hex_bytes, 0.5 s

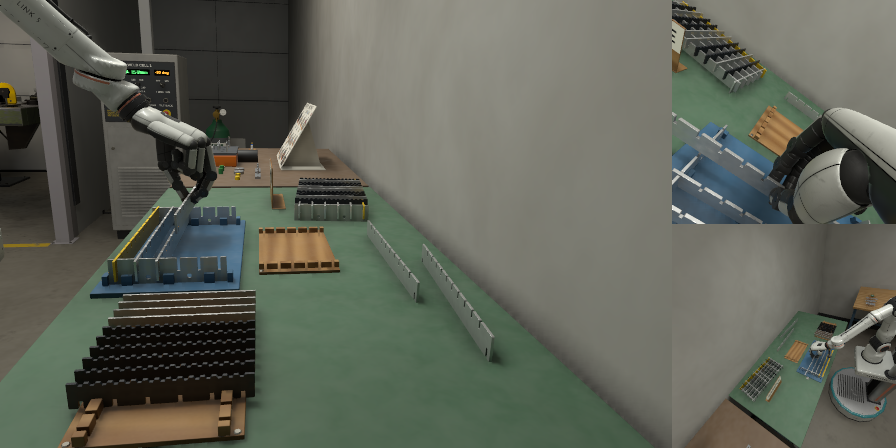R -309 231 1061, 8 100 3, 99 -8 15, 0, tips 21 56 176, 33 77 178, 9 76 177, -14 61 79, -31 59 72. Base. Camera 344, 1 26 96, 100 -2 0

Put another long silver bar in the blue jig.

7FF7FB7FE800800800FFF8008008008008008008008008008008008008008008007F545B800
